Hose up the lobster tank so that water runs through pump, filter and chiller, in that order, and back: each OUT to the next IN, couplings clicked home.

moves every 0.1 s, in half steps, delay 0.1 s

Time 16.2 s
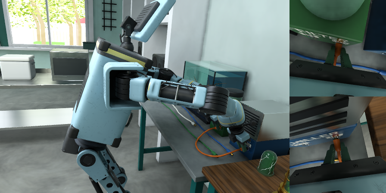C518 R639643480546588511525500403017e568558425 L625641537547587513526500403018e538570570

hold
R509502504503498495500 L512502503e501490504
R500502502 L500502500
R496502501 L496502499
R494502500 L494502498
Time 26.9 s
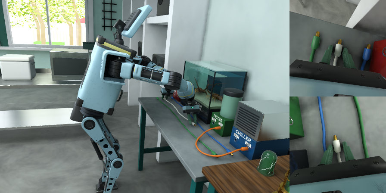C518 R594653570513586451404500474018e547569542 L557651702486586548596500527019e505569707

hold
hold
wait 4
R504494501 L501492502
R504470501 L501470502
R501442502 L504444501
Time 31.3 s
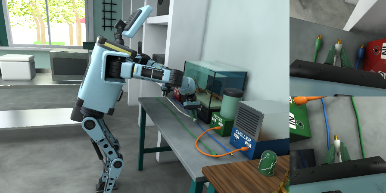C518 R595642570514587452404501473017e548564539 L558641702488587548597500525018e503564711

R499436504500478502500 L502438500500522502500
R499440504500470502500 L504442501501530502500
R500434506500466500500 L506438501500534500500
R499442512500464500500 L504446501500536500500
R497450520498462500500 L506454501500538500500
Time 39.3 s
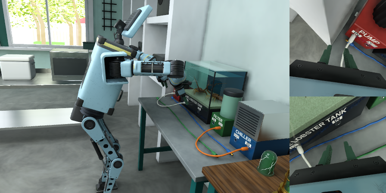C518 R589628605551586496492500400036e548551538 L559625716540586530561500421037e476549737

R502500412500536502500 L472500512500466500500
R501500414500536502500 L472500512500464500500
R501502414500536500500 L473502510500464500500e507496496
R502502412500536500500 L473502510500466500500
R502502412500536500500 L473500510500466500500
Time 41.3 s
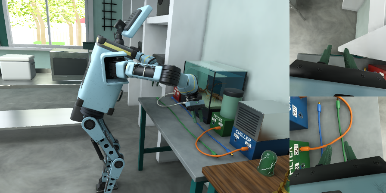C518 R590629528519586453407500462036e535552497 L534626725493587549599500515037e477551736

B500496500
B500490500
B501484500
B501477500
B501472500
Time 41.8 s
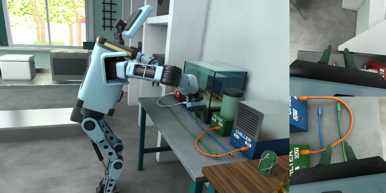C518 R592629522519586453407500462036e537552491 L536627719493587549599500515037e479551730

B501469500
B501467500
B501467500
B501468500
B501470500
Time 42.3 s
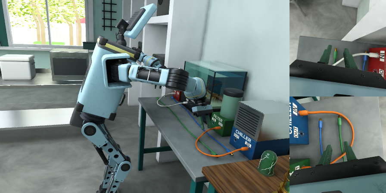C518 R596629506519586453407500462036e541552477 L540626703493587549599500515037e483551716

B500474500
B500480500
B500486500
B501493500
hold
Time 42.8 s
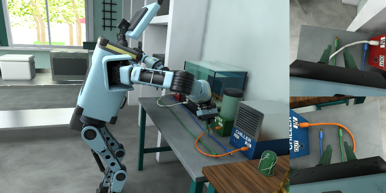C518 R599629495519586454407500462036e544552465 L543626692493587549599500515037e486551704

hold
hold
hold
hold
hold
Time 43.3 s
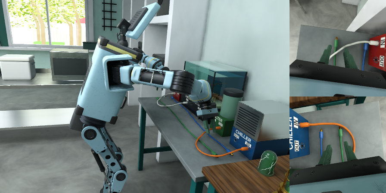C518 R599629495519586453407500462036e544552464 L544626692493587549599500515037e487551704

hold
R503518480500506500500 L494520517500496500500
R506536458500512500500 L489538534500490500500
R506546452500514500500 L488546540500488500500
R506546458502514500500 L489546534500490500500
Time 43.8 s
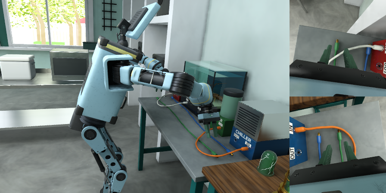C518 R600635488516586452405500469036e544555463 L542633698490587549598500521037e485555705

R503552470500512500500 L492552523500492500500
R503556480500508500500 L496556509500494500500
R504554483500504500500 L500554498e517520488
R507548481 L502550490
R504540483 L502540490
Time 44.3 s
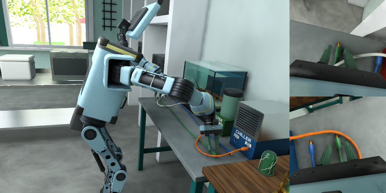C518 R601648482512586451403500476036e544560465 L541646700487587548597500525037e487560703

R503530488 L500530494
R501514496 L501514496
hold
R500506500 L500502498500500500500
hold
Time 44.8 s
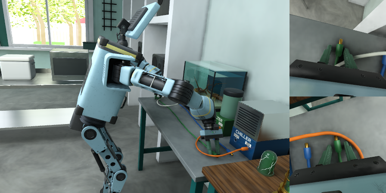C518 R602653480512586451403500476036e545563466 L541651699488587548597500525037e489563701

R500506500502500500464 L500502498500500500464
hold
L502502500
hold
hold
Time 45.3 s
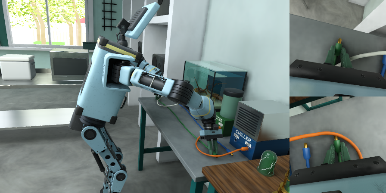C518 R601653480512587451403499476017e544563465 L541651699487587548597500525018e489564701

hold
hold
R500498515 L490486498
R498488526 L475468494500502500500
R494472533 L460450486500510500500
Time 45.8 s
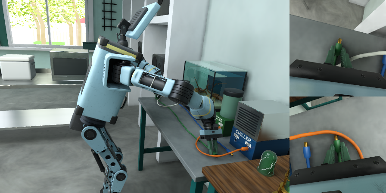C518 R601652482512587452403500475017e545563466 L539649698488587548597500525018e488563702

R491460529 L446446476500518502500e454466528
R494466517500494500500 L436450461500522502500e450470527
R498478508500488502500 L430456451500524500500e451478523
R503486505500482502500 L430466443500526500500
R503486505501478502500 L436474436500524502500
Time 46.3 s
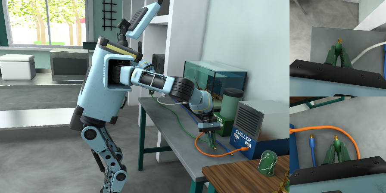C518 R600644487516587453405499468017e544559464 L521635687499587550600499503018e473555710

R503484505501474502500e493482488 L452480428500522502500
R506484508501472502500 L473486419500524502500
R510486509501472502500 L494492408500524502500e567502472
R510490509501472502500 L514494403500524500500e590504455
R514492510502472500500 L529496400500526500500e597504444
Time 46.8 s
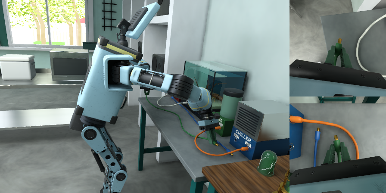C518 R602641489524588459415498447017e543556462 L515632667509587549599500483018e480555707

R515494512501470502500 L540498401500528500500e592508437
R515498512501470502500 L543500402500526500500e588508431
R516500510501472502500 L545502402498526501500e578508427
R516502508501472502500 L545502402498528501500e571508425
R518500511502472500500 L545500402498528500500e563506423
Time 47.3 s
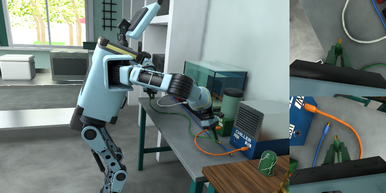C518 R606640492532589468433497426017e541555460 L526631640520587546591500459018e505557689

R518502511502470500500 L545500402500526498500e557504422
R518502511501470502500 L547498403500526498500e549504420
R516504510501472502500 L545500402500528500500e540504422
R516506510501472502500 L545502404498528500500e534502424
R516502510501472502500 L549500405498526500500e529500425
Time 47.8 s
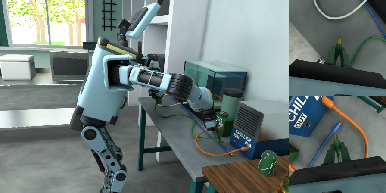C518 R611640495538590480459497409017e541555459 L539631611532586538576500435018e521559663

R516504510501470502500 L554500408498526500500e524502428
R518502509502470500500 L563502421500526500500e518500438
R516502508502472500500 L572504436500526500500e512498452
R516502508501472502500 L581506459498524500500e507498471
R516504508501472502500 L587508481498524500500e503498488
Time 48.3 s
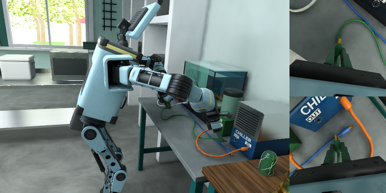C518 R615641497540591491482498402017e540555459 L555632592539587531560501420018e526559648

R518502511502470500500 L596508504499526498500e500500502
R516502510501470502500 L599510517500526498500e497502512
R515504508501472502500 L599516525500526500500e497508512
R515504508501472502500 L598520527500526500500e498512508
R515502506500474502500 L590522527500524500500e498514501
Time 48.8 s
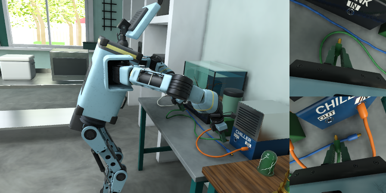C518 R620642499539592503510499400017e541556459 L581635593545587520540500408018e526559647

R513504505500478502500 L575524523500520498500e499518498
R511502505500484500500 L558520517499516498500e499518496
R509504504500490500500 L538520512500510500500
R510498502 L523508508500504500500
L507504504500502500500
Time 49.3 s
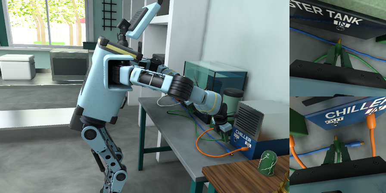C518 R623643501537592509525500403017e542557461 L598640597548587513526500403018e526564646

hold
hold
hold
hold
R516498496503500486500 L510502509
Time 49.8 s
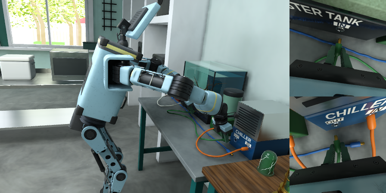C518 R623643501537592509525500403017e543557462 L598640597548587513525500403018e526564646

R531496493506500475500 L519502515
R530498497505498481500 L521500514
R524498502 L520500509
R519502505500500498500 L517502504
R513506505 L514504503
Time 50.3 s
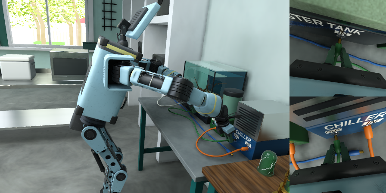C518 R630643500549586513526500403017e542559461 L603641600548587513525500403018e525566645

R512504503 L514504503
R512502501 L514504503
R516502504 L514502503
R519500505 L516500504
R516500504 L513500505
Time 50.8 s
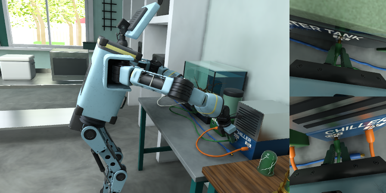C518 R633643501548587513526500403017e544560465 L606641601548587513525500403018e526567642

hold
hold
hold
R517500504 L513500505
R523500506 L523500508
R529500507 L529500509
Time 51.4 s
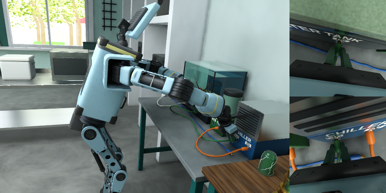C518 R633643501548587512526500403017e545561466 L607641601548587512525500403018e526568641

R533500508 L532502510
R529500507
hold
hold
R512500503 L511500505
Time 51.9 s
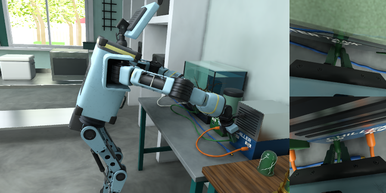C518 R634643502547588512526500403017e546562468 L608641601547588512525500403018e526569639

R500502500 L500500502e500486515
R496500499 L496500501
R496500499 L494500500
R496500499
hold
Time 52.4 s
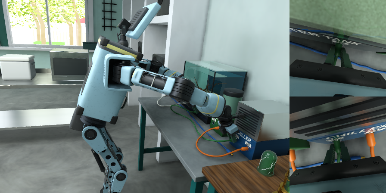C518 R634643502548587513526500403017e545561465 L608641601549587512525500403018e526567641

hold
R496500499500500500518 L494500500500498500518
hold
hold
hold
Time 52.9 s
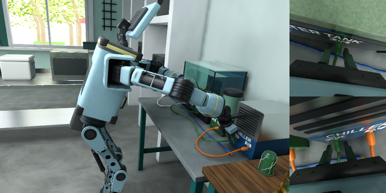C518 R634643501549586513526500403035e545561465 L607641601549586513526500403036e526567641

hold
hold
R496488499 L498492500
R492468498 L496478499
R488452497 L496462499
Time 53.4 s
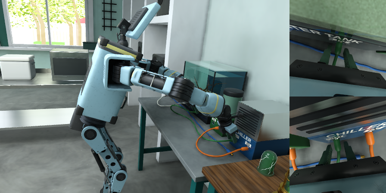C518 R633641501549586512525500403035e544560465 L607640601549586513526500403036e526567642

R483448496 L492452498
R477456494e480470472 L489446503
R471466493 L485444511
R471476493 L482446520e495458536
R471486493500504500500 L480452530e491458543
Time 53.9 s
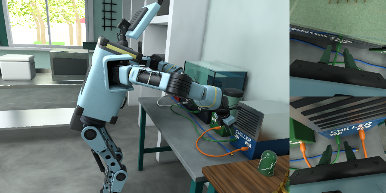C518 R627630500549586512525500403035e539553457 L604626603549586513526500403036e526559648

R477494494500512500500 L476462539
R487500495502520500500 L473474549
R495498495502528500500 L474480553
R497500495500534502500 L474490553500496502500
R497500495500536502500 L474496555500490502500e480486545
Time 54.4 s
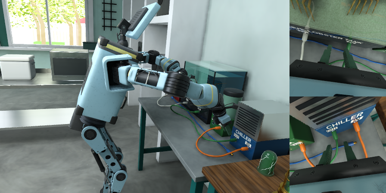C518 R623628498550586504508500400035e537552454 L597618615549586513526500403036e522550662

R495500495500536500500 L472498561500484500500e479486542
R495500495500536500500 L471500567500480500500e477492544
R495500495500538500500 L470502571500478500500e474496545
R493502494500538500500 L469506573500478500500e475498543
R495500495500536500500 L469506575500478500500e473498543
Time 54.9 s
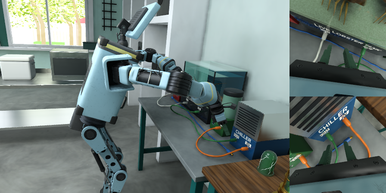C518 R622628496548586485470500405035e540552459 L589618635546586522544499410036e514548677

R493500494500536502500 L471508575500478502500e471500540
R493500494500536502500 L473510576500478502500e472502538
R493500494500536500500 L475514576502478500500e473502534
R493500496500536500500 L477516575502478500500
R493498496500538500500 L479512573500478500500
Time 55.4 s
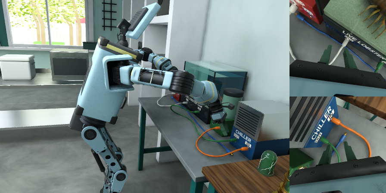C518 R620628495540586469439500421035e544552464 L582621655540587531561500421036e506548688

R491502496500538500500 L477518575500478500500
R491500496500536500500 L479520575500478500500
R493500496500536500500 L479520575500478500500e476506523
R493502494500536500500 L481520576500478500500e476504521
R497502497502536500500 L482518572500480500500e476508521
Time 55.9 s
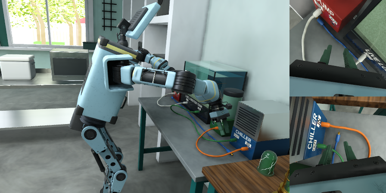C518 R618628494527586457415500447035e548553470 L576626676532587538576500436036e498551695

R497504497501536502500 L481520567502480500500e479510517
R498502500500536502500 L483514560502482500500e482508514
R500502500500532500500 L487512550500486500500e484506513
R500504500500528500500 L488512540500488500500
R500502500500518500500 L491506527500492500500
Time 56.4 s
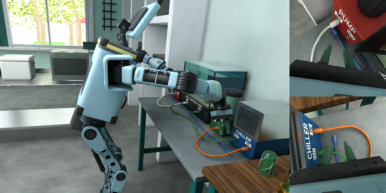C518 R617629493512587452403500476035e551555477 L572630691526587543585500448036e494553699

hold
L500502502
hold
hold
L510520511500500500510
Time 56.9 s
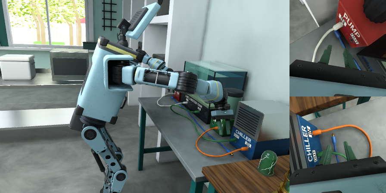C518 R617629493511587451402500479035e552555478 L572630693525587543586500449036e493554699

L519540523
L525554531
L527558532
L520558526e521530481
L514554518
